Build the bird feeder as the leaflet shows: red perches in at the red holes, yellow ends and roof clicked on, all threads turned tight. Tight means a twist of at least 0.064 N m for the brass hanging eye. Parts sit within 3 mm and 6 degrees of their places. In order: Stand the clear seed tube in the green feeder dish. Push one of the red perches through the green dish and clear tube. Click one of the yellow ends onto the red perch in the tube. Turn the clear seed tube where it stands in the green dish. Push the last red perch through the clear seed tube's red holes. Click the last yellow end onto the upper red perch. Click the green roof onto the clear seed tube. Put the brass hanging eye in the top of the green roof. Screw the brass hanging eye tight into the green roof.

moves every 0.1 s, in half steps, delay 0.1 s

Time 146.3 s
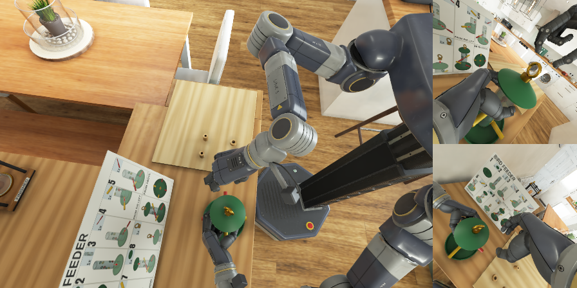C566 R509639287499600500402499481040t515519624i524574625m506574625r490540566l478539559e536594369 L510671267545534583588500452050t516487624i524421625m507421625r490456556l478458550e588668214

R494484598500516498500e518494575
R496488570500512498500e515496553 L502500502500502500500
R500496530
R501500506502500500500 L502502500
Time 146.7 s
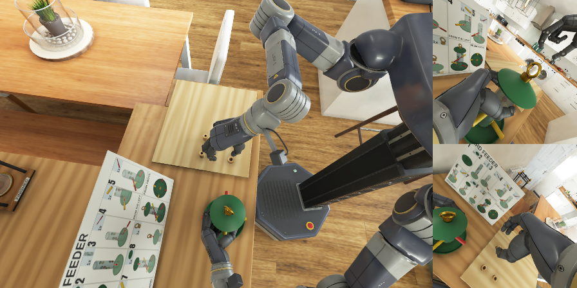C566 R507636305500600499400500491040t515519624i524574625m506574625r490540566l479539559e539593385 L510671268548534581586501448050t516487624i524422625m507421625r490456556l478458550e584666214

hold
hold
hold
L504502501498494500500
